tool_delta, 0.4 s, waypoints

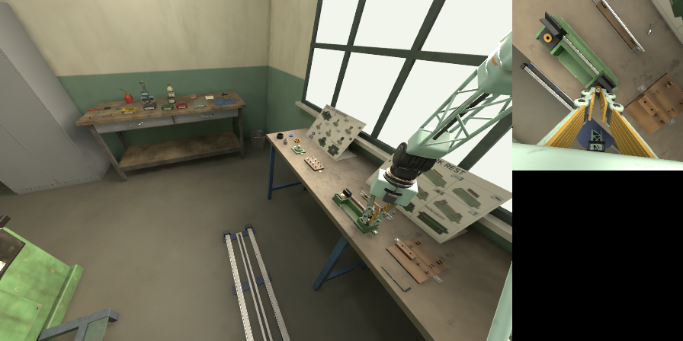R 508 651 457, 0 100 0, 84 0 -55, 13. Base. Camera 728, 0 63 78, 100 0 0

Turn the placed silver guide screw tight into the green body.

R500501500500500498487 B500500500
